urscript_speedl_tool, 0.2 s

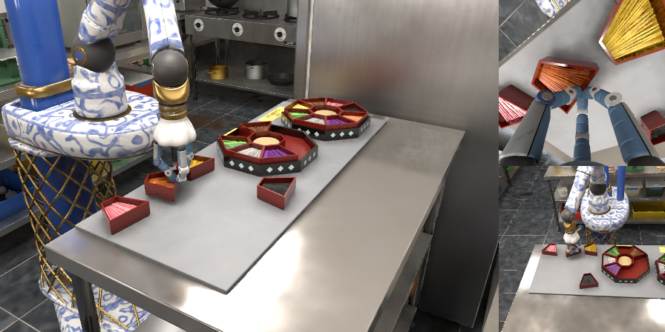R -161 492 923, 0 100 0, 100 0 -4, 0, tips 0 -8 146, 5 4 145, -5 4 145. Base. Camera 549, 0 45 89, 100 0 0

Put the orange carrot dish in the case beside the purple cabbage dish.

speedl(in_tool([-0.001, 0.001, -0.123, 0.00, 0.00, 0.00]), a=5)
rq_move(183)
set_thumb([0.000, 0.000, 0.000])
set_index([0.000, 0.000, 0.000])
set_middle([0.000, 0.000, 0.000])
set_base([0.000, 0.000, 0.00])
